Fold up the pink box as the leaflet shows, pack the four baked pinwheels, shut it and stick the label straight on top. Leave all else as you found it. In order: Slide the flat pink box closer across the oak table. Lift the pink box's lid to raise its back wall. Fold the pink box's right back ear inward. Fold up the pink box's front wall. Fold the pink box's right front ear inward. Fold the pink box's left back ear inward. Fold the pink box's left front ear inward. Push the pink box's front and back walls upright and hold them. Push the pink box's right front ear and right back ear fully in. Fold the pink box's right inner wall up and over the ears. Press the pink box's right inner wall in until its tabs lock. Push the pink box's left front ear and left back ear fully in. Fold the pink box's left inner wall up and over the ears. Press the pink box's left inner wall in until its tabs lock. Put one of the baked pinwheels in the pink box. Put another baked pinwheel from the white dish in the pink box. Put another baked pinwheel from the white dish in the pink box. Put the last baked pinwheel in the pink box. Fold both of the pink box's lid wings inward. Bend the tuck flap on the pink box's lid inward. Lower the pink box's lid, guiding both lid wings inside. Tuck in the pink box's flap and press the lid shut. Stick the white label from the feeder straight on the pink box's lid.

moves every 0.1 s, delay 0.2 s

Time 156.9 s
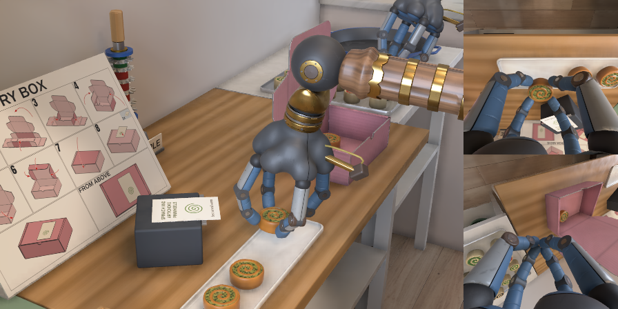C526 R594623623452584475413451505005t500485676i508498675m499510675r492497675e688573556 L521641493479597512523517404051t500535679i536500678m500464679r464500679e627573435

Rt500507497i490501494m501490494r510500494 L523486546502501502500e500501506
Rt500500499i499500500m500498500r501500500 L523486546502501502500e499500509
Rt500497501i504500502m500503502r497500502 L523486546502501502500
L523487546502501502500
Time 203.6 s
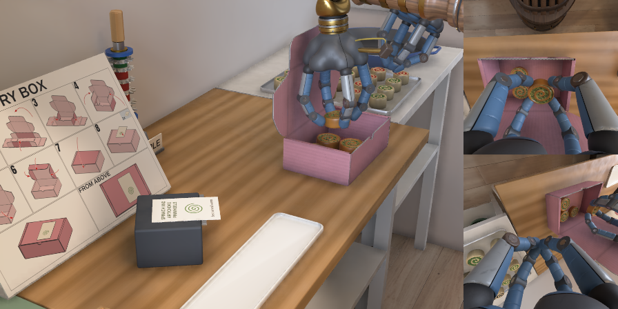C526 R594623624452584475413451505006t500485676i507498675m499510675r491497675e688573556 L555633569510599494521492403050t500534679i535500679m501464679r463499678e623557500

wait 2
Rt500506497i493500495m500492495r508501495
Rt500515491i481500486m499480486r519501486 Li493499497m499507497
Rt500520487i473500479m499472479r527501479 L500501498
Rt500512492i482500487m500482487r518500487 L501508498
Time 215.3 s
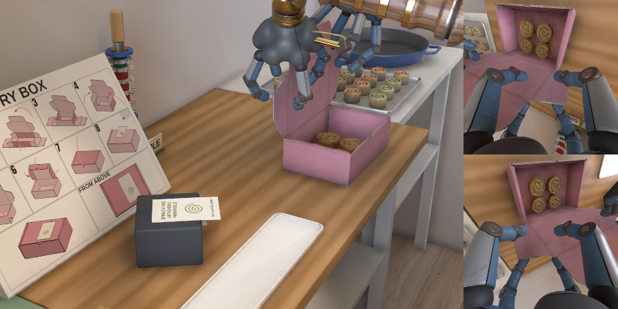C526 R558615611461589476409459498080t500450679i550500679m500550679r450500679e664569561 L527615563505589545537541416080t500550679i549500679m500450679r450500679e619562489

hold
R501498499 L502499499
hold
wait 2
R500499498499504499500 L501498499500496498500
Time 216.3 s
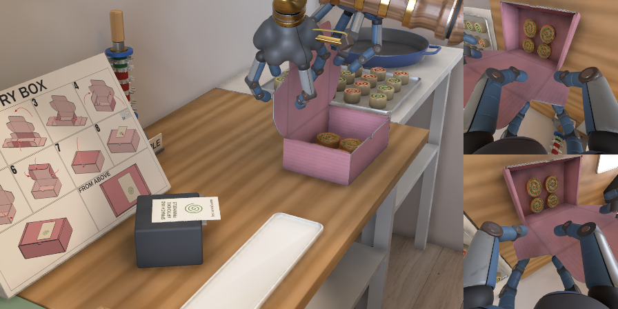C526 R558614611460589476408462510080t500450679i550500679m500550679r450500679e665569561 L528614563505589546548538421080t500550679i549500679m500450679r450500679e620562490

R500497496493515496500 L503496500499485493500
R501497496494515496500 L503496500499485492500
R502496497494515496500 L503497499500485492500
R504497497493515496500 L504497498500485492500e505496510
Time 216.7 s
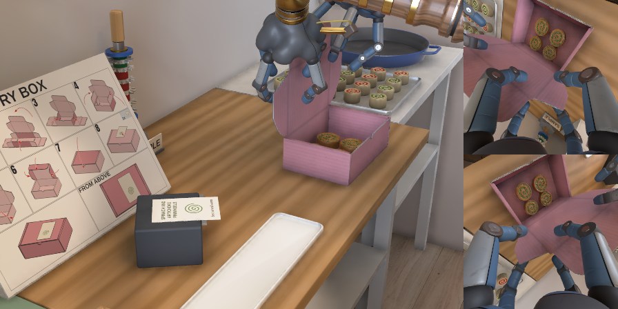C526 R558613609460589476411470535080t500450679i550500679m500550679r450500679e664569560 L529613564505589546569531434080t500550679i549500679m500450679r450500679e622561492

R505497496493515497500 L504497496499485492500
R505497495494515496500 L506497497499485492500
R505497493493515496500r501499500 L508498497499485492500
R504498490493516496500 L510498499499485492500i500497500
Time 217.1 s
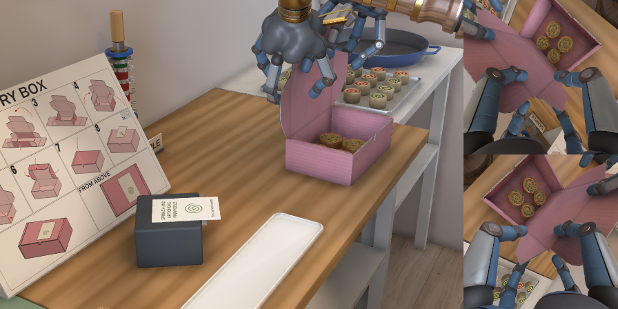C526 R559612608460589477422481560080t500450679i550498679m500550679r449501679e666570559 L531612563504588546587519455080t500550679i549503679m500450679r449498679e625561495

R503498488493516496500i500503500 L512498501499484492500i501496500r501504500
R501498484493515496500r503496500 L514498505500484492500r502505500
R498499481493514497500i502504501 L516499509500485492500i502496501
R497500480495511498500r504495499 L517500511500489495500i503496501r503505500
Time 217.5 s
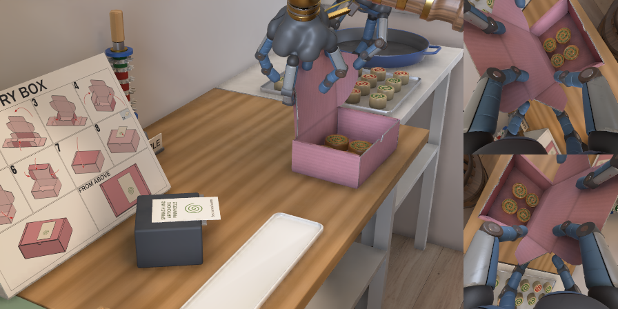C526 R561611604460589477436491576080t500450679i548499678m500550679r448503679e669570557 L535611564504589546596510474080t500550679i548501678m500450679r448498679e630561495

R497501482498506500500i502502501 L514501510501495498500r503505500e511498504
R500501493501499502500i502501501r504496499 L506501502501501501500
R504500504502494502500 L498500494501506503500i503498501r502505500
R505500510504490503500 L492500489501510505500
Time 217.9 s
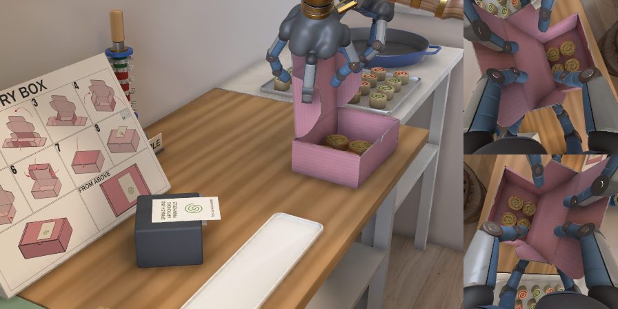C526 R560611598459588478443494582080t500450679i550501679m500550679r450500679e672571555 L540611567503588547598506482080t500550679i549499679m500450679r450500679e634561496

R504500511506487504500i500500499r502498500 L491500489501513507500i502499500
R504499508506487503500i500499499 L493500491501512506500i501500500
R503499505505490502500r501500500 L496500494500510505500i499501500r501499500
R502499502503495502500i500499500r500501500 L498500497500506503500i498502500
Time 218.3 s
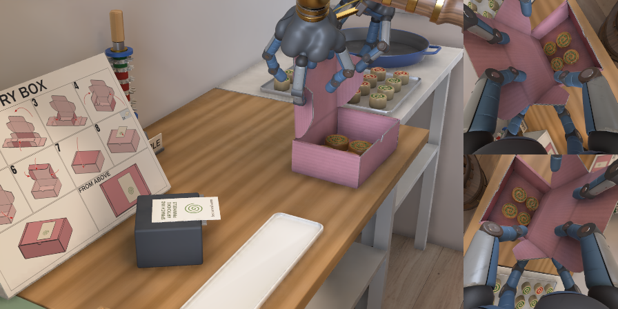C526 R562612603459588477430485570080t500450679i550501679m500550679r452497679e672571556 L536612563503588547593515466080t500550679i552498679m500450679r451504679e631562492

R501499500r499502500 Li498501499r500497500
R501499499500500500500r498502500 Lr499497500
R500499499
Rr499501500
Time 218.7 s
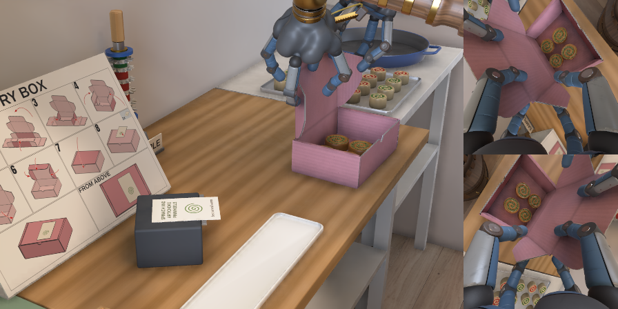C526 R562612604459588477427483566080t500450679i550500679m500550679r451499679e672571556 L535612563503588547590517461080t500550679i550500679m500450679r451500679e630563491

hold
R506499499 L502499493
R516499500 L506499484
R526502500 L509495477
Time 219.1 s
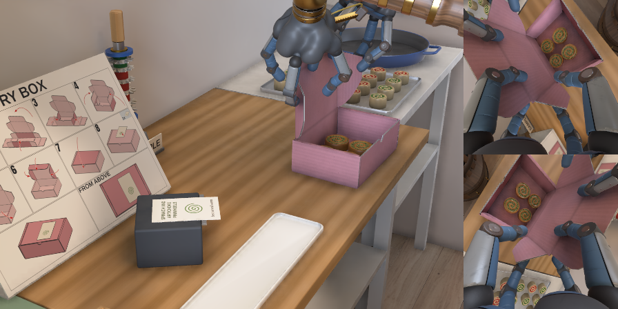C526 R563612604459588477427483566080t500450679i550500679m500550679r450500679e672571556 L536612562503588547590517461080t500550679i550500679m500450679r450500679e630563491

R533507500500499500500 L510489473501499499500
R534516501499498500500 L506478480502499497500e500500500
R533528501499498500500 L499464495502498493500
R531536501498497500500 L495460515501498490500
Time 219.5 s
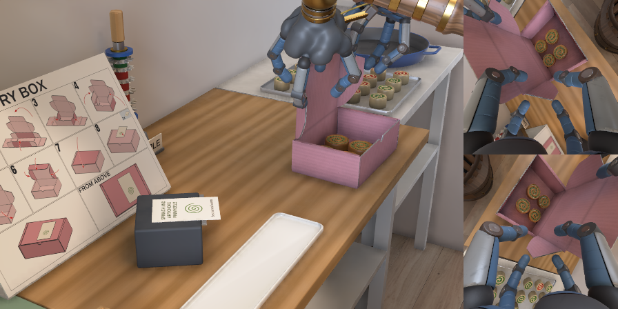C526 R577617604459588476426483565080t500450679i550500679m500550679r450500679e683573555 L539605552505587549591516463080t500550679i550500679m500450679r450500679e632566483

R530538502498496500500 L494465531500498488500
R530537501498497501500 L499473541498498487500
R529535500499497501500 L507480545497498487500
R522529497 L514489541496499488500e488472536
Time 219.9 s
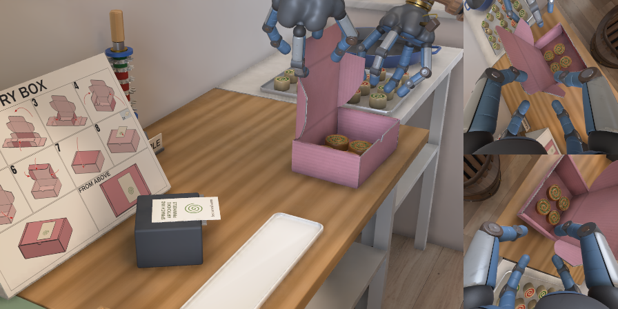C526 R589632605460587472423484562081t500450679i550500679m500550679r450500679e693574552 L538592564517586548594500465080t500550679i550500679m500450679r450500679e624555504

R509521493500499500500 L518497532496499489500e493477527
R499515492 L514506522497499492500
R497511494 L503516514
R498510496 L495520509
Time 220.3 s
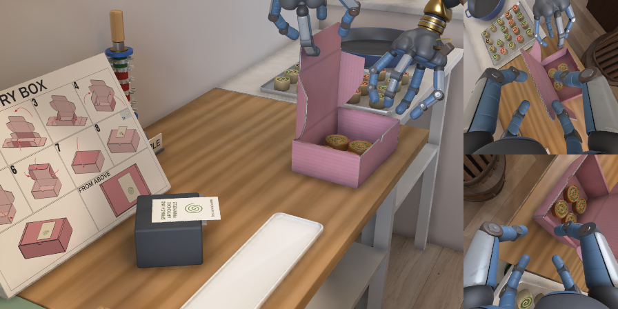C526 R594642603460587470422484560080t500450679i550500679m500550679r450500679e697574551 L545591579531585543593483467080t500550679i550500679m500450679r450500679e621546515

R499508497 L494520507
R499506498 L497515505
R500506499i499500500
R500507498
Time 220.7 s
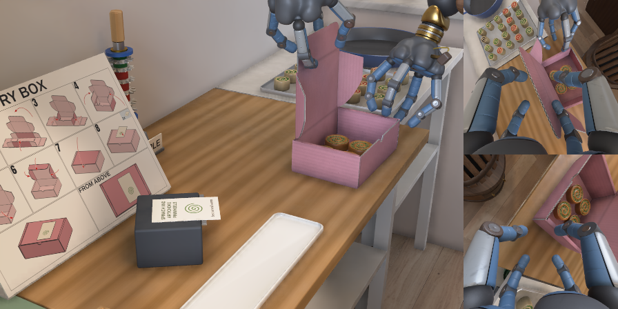C526 R593646602459586470422484560080t500450679i552500678m500550679r450500679e697574551 L543600583531584543593482467080t500550679i550500679m500450679r450500679e618546515

R500506498i497500501
hold
Ri495499501 L499500499
hold
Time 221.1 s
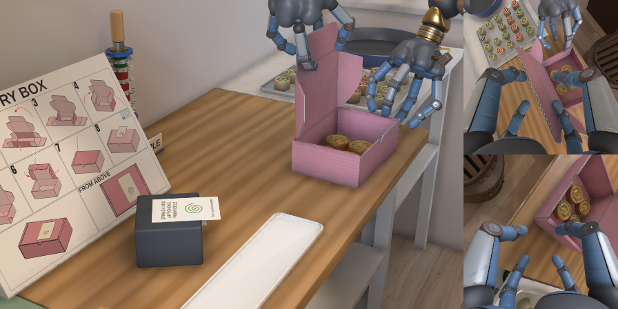C526 R593646603459586469422484560080t500450679i553500678m500550679r450500679e696574552 L543600583531585544593483468080t500550679i550500679m500450679r450500679e618546515

Ri494500502 L501499498502500502500
L503500496505501505500
Ri494500502 L506501495508502509500
L508502494511502512500
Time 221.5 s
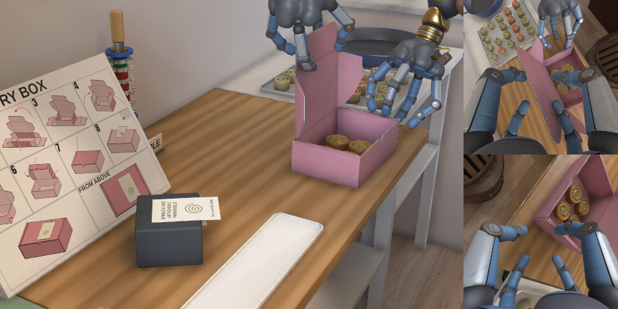C526 R593646603458585469422484560080t500450679i552500679m500550679r450500679e696574552 L543600583528584546593487467080t500550679i550500679m500450679r450500679e620548513

Ri494500501 L509502493512502513500
Ri494500500 L508502493512502513500e527522470
Ri493500500 L508502494512502514500i500502501e525521466
L508503494512502514500i499503500e523522459
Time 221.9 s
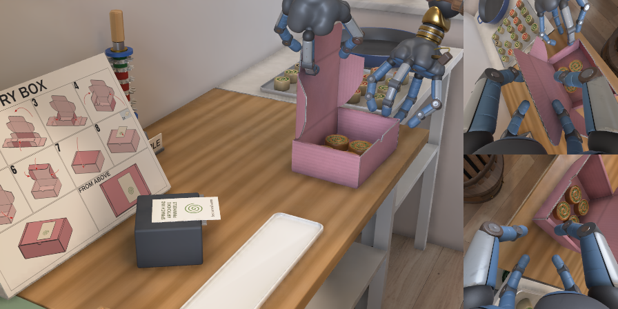C526 R593646603458585468422484560080t500450679i551500679m500550679r450500679e696574552 L546601581514579559593511464080t500550679i550498679m500450679r451502679e632558501

L508504494512502514500i499504500r499496500e518521455
L507505495511503514500i498505500e511521449
L505505496510503513500r498493501e500521441
Ri491500499 L503505495508503511500i497506499e490518440
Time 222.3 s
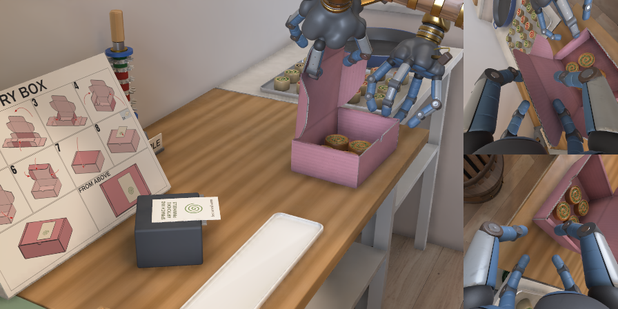C526 R593646602458585468422484560080t500450679i552500680m500550679r450500679e696574552 L549601579500571571587535465080t500550679i552497679m500450679r452504678e640567481

L501501497507503511500r497492501e497510464
L500502498506503510500i495507499r496491501e520499499
Ri491499498 L503506497508503511500e539491521
Ri490499498 L506509496509503514500i495507499r495489502e545487527
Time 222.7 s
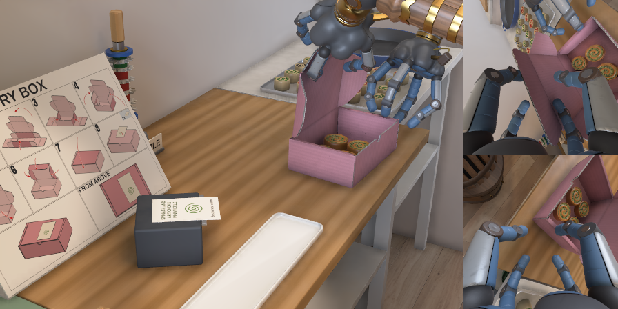C526 R593646602458585469422484560080t500450679i552500680m500550679r450500679e696574552 L549602579491561579578553468080t500550679i552498680m500450679r452505678e642571468

L506512496510503516500i494508498r495488502e540486527
Ri489499498 L505515497511504515500r494489502e530487523
Ri488499498 L504520497512503513500r493491502e517491514
Ri488498498 L502524497512502511500r491494502e507495508
